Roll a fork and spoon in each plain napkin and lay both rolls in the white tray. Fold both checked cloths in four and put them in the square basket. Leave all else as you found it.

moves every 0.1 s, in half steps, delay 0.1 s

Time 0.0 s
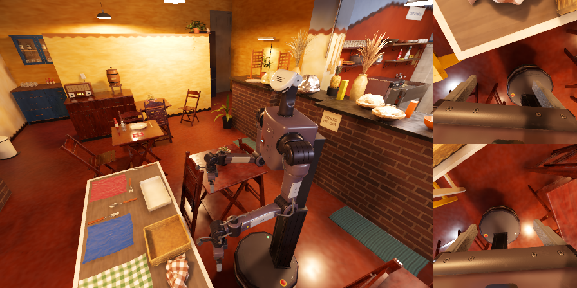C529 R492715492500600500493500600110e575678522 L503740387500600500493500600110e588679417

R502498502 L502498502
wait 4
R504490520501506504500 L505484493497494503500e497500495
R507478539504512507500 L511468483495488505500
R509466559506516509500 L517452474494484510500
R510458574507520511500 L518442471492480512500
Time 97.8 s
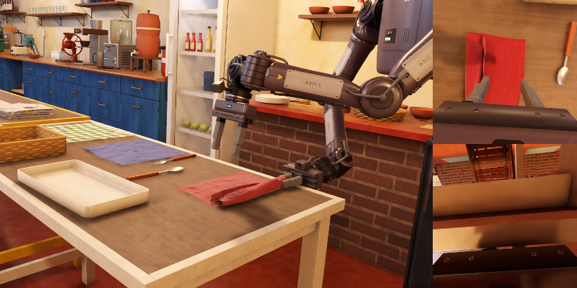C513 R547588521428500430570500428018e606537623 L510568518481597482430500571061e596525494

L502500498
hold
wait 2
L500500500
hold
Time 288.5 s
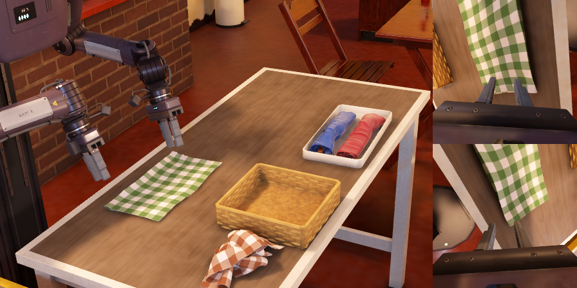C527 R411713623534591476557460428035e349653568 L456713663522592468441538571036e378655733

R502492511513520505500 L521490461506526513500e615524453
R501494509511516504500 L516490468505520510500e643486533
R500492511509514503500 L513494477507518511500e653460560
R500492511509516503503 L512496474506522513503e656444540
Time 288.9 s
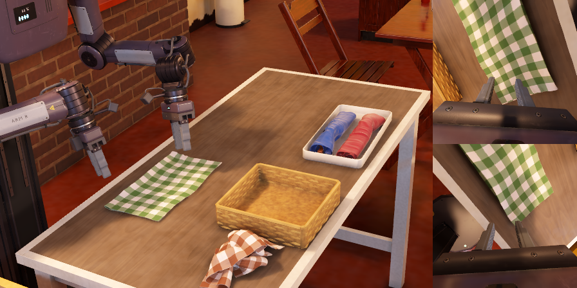C527 R412712626527594481546470416039e340659579 L462711654508595471453529583040e403660725

R502492511513520505500 L517494466507526515500e662430512
R504494508515522506500 L516496468510528514500e640430483
R505496504514524503500 L511498470511530510500e604442466
R510498502510522502500 L502502471509532505500e575456459
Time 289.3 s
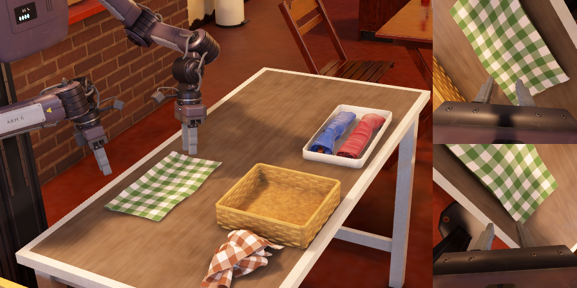C527 R413710628522597486536479409042e334662590 L465710649496597476464521591043e436646728

R513502500508522501500 L498504471508534501500e554468458
R513504500507520498500 L493506474506534500500e542476456
R514504497507520498500 L491506473506534500500e536478454
R515504495508520501500 L493508474507534498500e531478450
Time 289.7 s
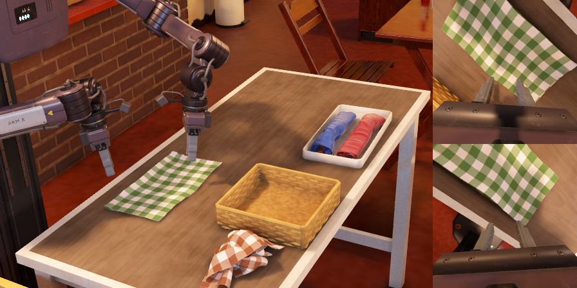C527 R416711628519598491518487402042e334663594 L466712642487598486490513599043e449638719

R514502497508522501500 L493508474507534498500e528478446
R514502497506520500500 L492508476507534498500e526478446
R514504497506520500500 L492506476507534498500e523478444
R516504497509520499500 L493506474508532501500e518480440
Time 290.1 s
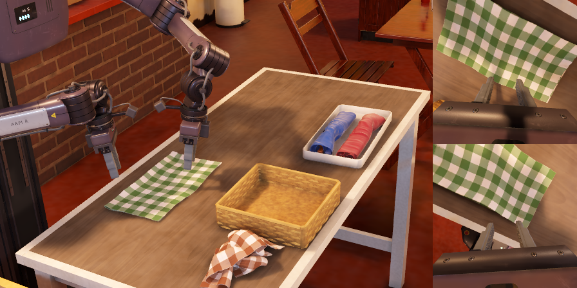C527 R420712627516598493502493400042e335663597 L465714637485599496517507598043e455633709

R516504497509520499500 L494506475508532501500e515480437
R511502498506518500500 L495506479507530498500e509484446
R507502498504514500500 L495504483505522498500e504488461
R504502500502508501500 L495500492503512499500e501494475
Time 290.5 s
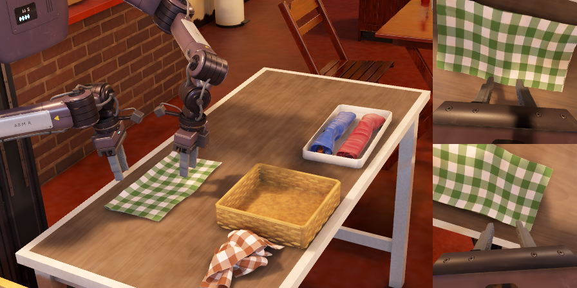C527 R423713627516599497487499401042e336664599 L464716631486599505540501592043e458629696

L497498497500506500500e500496487
hold
R497498501
hold
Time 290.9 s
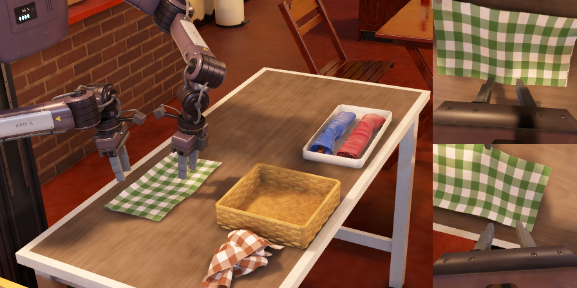C527 R424713627515599497484500401042e337663599 L464716630486599507546500589043e458628694

R502502507501504498500 L497500501
R509506516501510498500 L497502501
R518510528500514500500 L497506501e505492493
R525514541500520500500 L498508499e505490491
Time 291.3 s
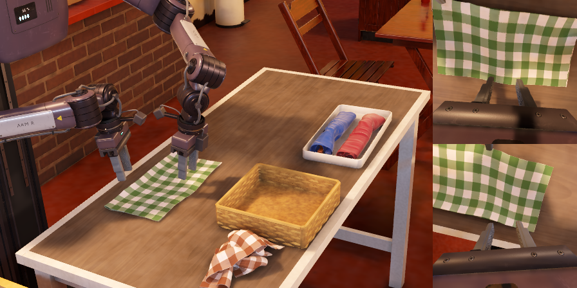C527 R425714628516599497481500402042e339663597 L464716630486599507546500589043e458628694

R531516548500524500500 L500508500e503492491
R531518550500524500500 L497508501e503494492
R528518546500522500500 L497510501e503494491
R522518538501520498500 L497512501e502496490
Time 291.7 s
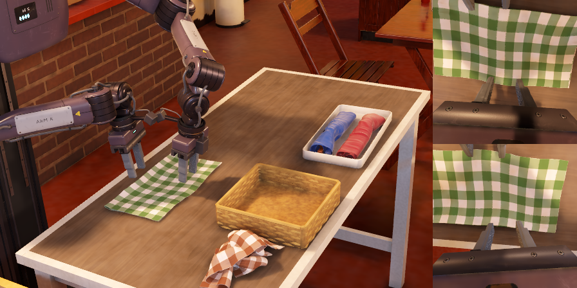C527 R432718638514599494464499407042e349662598 L464719630486599507546500589043e459626693

R514520524501514498500 L498516499e500500489
R506524513 L496522499
R500524504 L496524499
R497522501 L496522500
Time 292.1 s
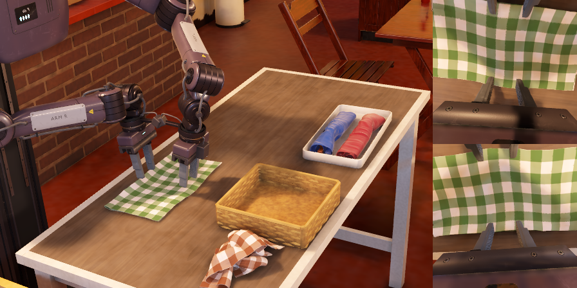C527 R436722644514599492454499411042e357661598 L464722630486599507546500589043e459626691

R498518499 L496518500
R498514499 L498512499
R496512499 L498508499
R496508499 L498506499
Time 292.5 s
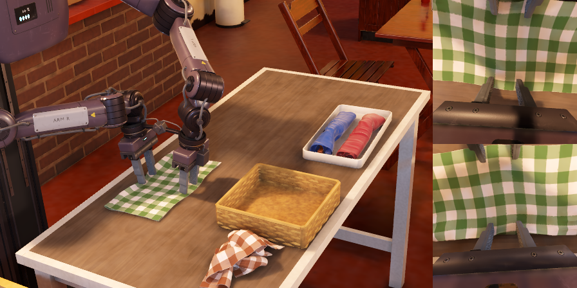C527 R436727644514599492455500411042e358661597 L464727630486599507546500589043e458628690

hold
L497502501
hold
hold
L497498501
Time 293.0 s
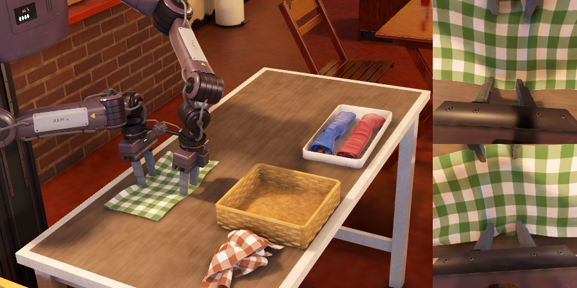C527 R436727644514599493455500411042e358661597 L464728630486599507546500589043e458628690

L497494501
L497488501
L495484502
L487488506
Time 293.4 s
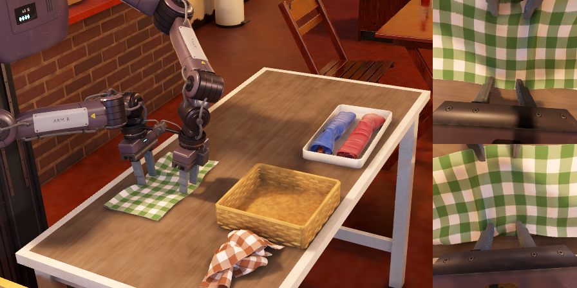C527 R436727644514599493455500411042e358661597 L464726630486599507546500589043e458628691

L480494508
L478498509
R496504499 L479500510
L485504507
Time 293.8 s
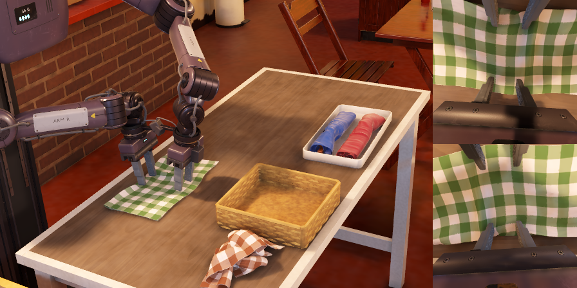C527 R436727644514599493455500411042e358661597 L460725632486599507546500589043e458628693

L492506504
L497508501
L498508499
L496506499
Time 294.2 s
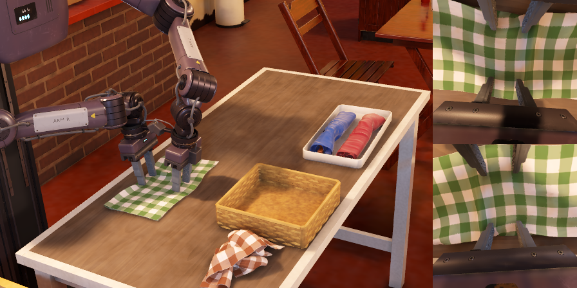C527 R436727644514599493455500411042e358661597 L459727633486599507546500589043e458629695

L496504499
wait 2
R496504499500500500496 L497504501500500500496
hold
L497502501500500500496
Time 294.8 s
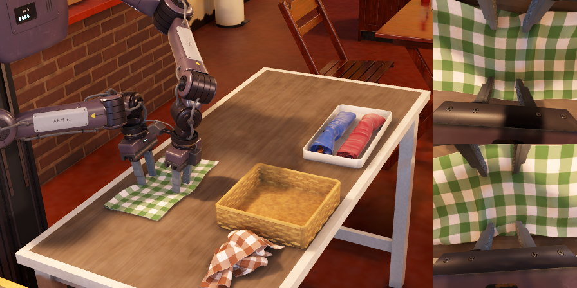C527 R436727644514599493455500411042e358661597 L459728633486599507546500589043e458629694

R496504499499500502497
L497504501500500500497
R496504499500500500500
R496504499500500500497 L497502501500498500497
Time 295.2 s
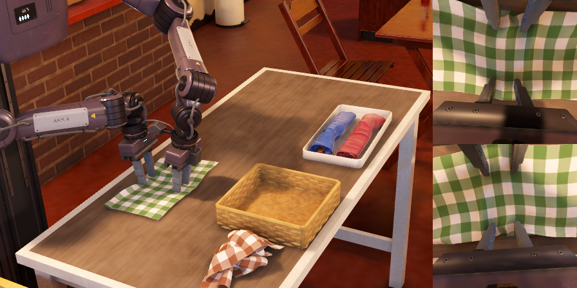C527 R436727644514599493455500411036e358661597 L459728633486599507546500589036e458629694

hold
hold
R496504499500500500495 L496504500500500500495
hold
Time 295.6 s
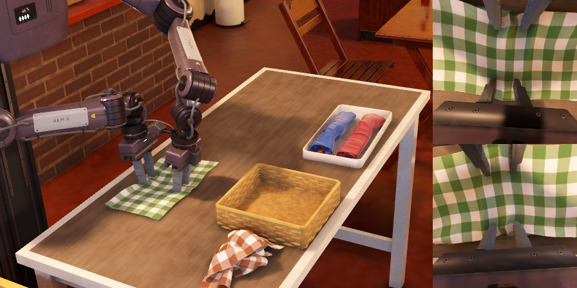C527 R436727644514599493455500411033e358661597 L459728633486599507545500589033e458629694

hold
R496504499500500500494 L497504501502500501495
hold
L497504501500500500497
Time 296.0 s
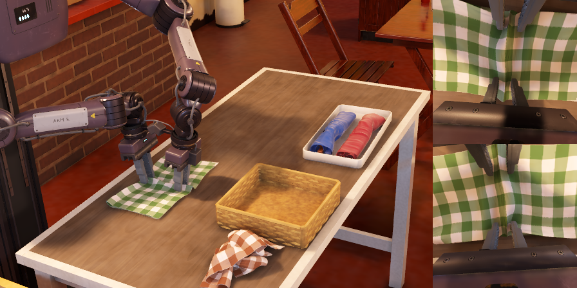C527 R436727645514599493455500411023e358661597 L459728633486599507545500589024e458629694

L497504501500500500490
R496504499499500502495 L497504501500500500497
hold
hold
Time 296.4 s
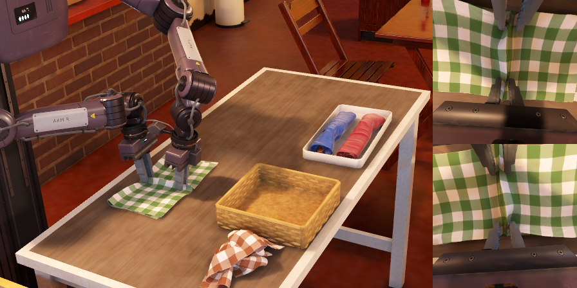C527 R436727644514599493455500411018e358661597 L459728633486599507545500589014e458629694

hold
hold
hold
R496504499500500500495 L497504501500500500495
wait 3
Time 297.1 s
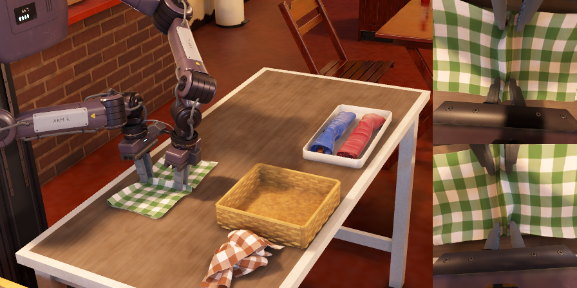C527 R436727645514599493455500411018e358661597 L459728633486599507545500589018e458629694

hold
hold
R497506497500500500496 L497504501500500500496
hold
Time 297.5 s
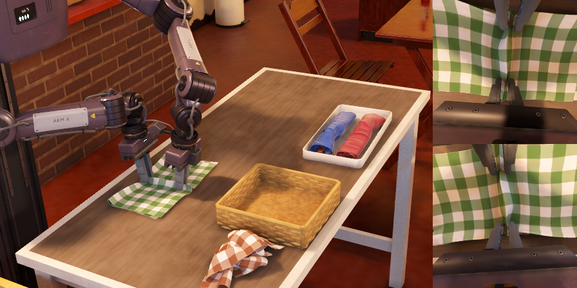C527 R436727645514599493455500411013e358661597 L459728633486599507545500589013e458629694

R497506497500500500497 L497504501502500501497
hold
R496506499499500502497 L497504501500500500497
hold
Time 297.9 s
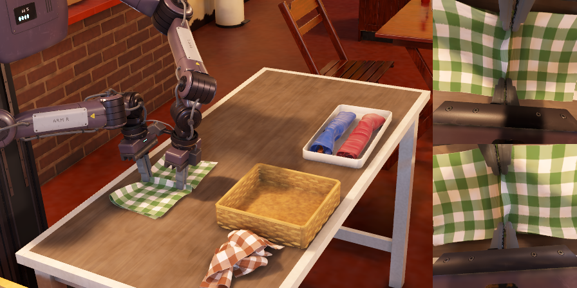C527 R436728644514599493455501411004e358661597 L459728633486599507546500589003e458629694

hold
L497504501500500500504
hold
R496506499498500499504
hold
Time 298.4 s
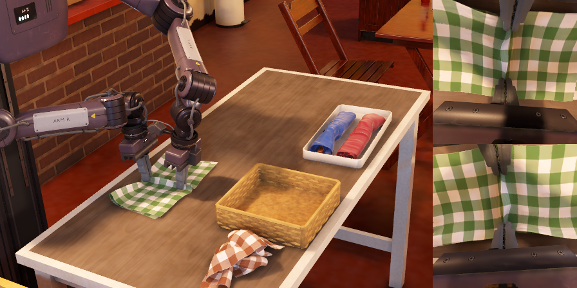C527 R436728644514599493454500411002e358661597 L459728633487599507546500589002e458629694

R496506499500500500500
hold
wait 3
R496500499 L497500501
R496496499 L497494501
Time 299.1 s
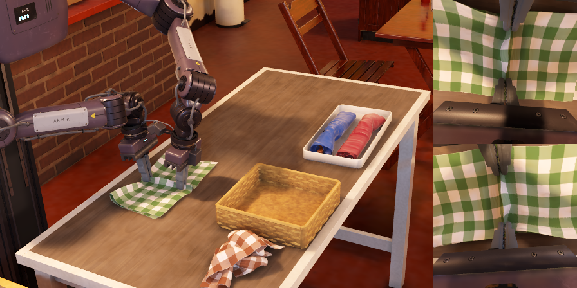C527 R436727644514599493454500411002e358661597 L459728633487599507546500589002e458629694

R496490499 L497488501
R496482499 L497482501
R496478500 L497478501
R497480501 L496478499e508484496
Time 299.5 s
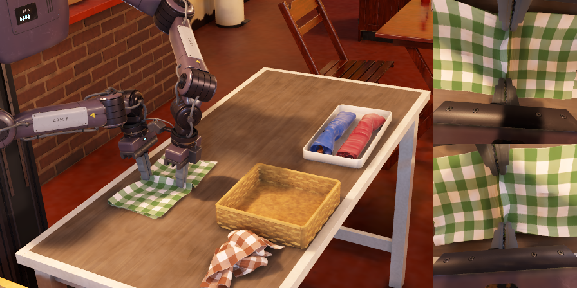C527 R436726644514599493454500411002e357661597 L459726633486599507546500589002e458629695

R498480499 L498480499e511480493
R498480499 L498482499e510482495
R498482499 L497482501e508486495
R500482500 L497480501e508484496
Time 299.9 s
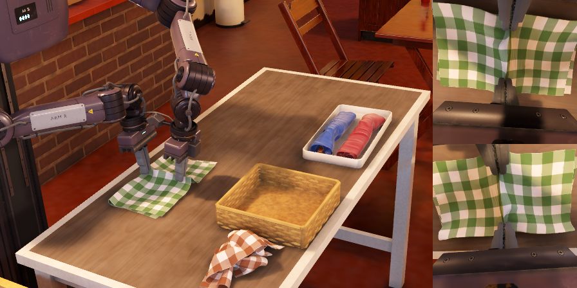C527 R436721644514599493454500411002e356661599 L459721633486599507545500589002e460625695

R498484499 L498484499e508484495
R496490500 L496490499e507488494
R497494501
hold
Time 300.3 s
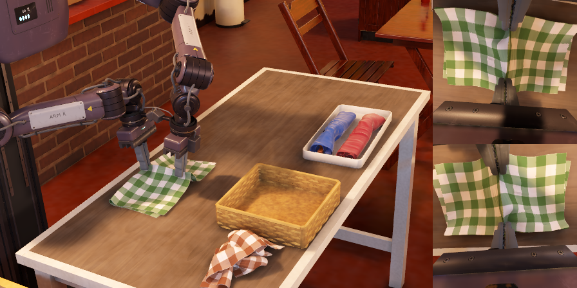C527 R436718644514599493454500411002e355662600 L459718633486599507546500589002e462622695

R498500499
L497498501
hold
hold
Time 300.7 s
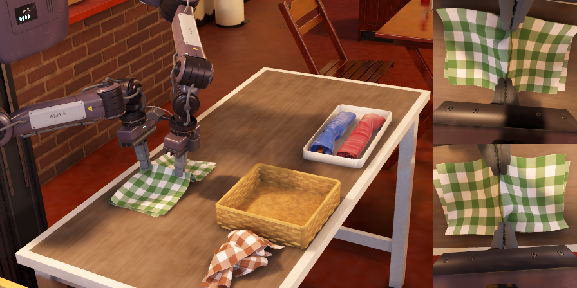C527 R436718644514599493454500411002e355662600 L459718633486599507546500589002e462621695

hold
R498506499 L498506499
R498514499 L498514499e500496487
R496520499 L498520499e502492484
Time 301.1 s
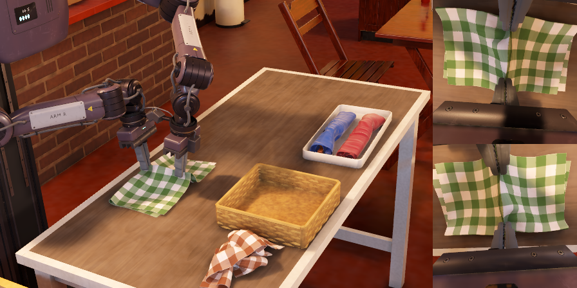C527 R436719644514599493454500411002e355662600 L459719633486599507546500589002e462622695

R496524499 L498524499e499498485
R498524499 L496524499e494508487
R498522499 L496520499
R498518499 L497518501
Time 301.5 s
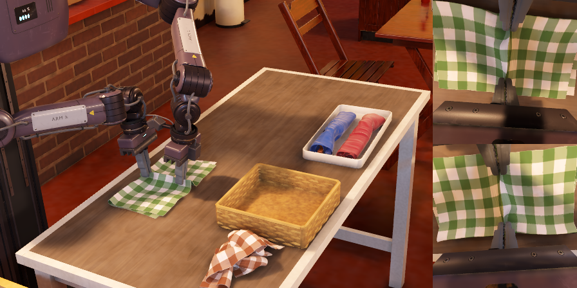C527 R436724644514599493454500411002e357661598 L459724633486599507545500589002e462621693

R498516499 L497514501
R498510499 L498510499
R496506499 L498506499
R496504499
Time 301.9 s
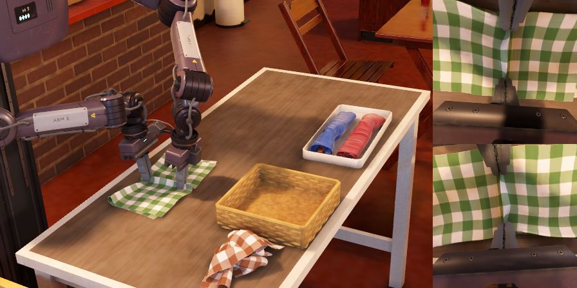C527 R436727644514599493454500411002e358660597 L459727633486599507546500589002e461623692

hold
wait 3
R496502499500500500511 L498502499500500500511
hold
L497500501
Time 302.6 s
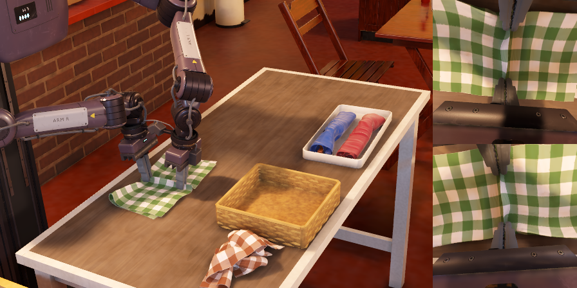C527 R436727644514599493454500411002e358660597 L459728633486599507546500589002e461623692

hold
hold
hold
R497502501500500500507 L497500501500500500507
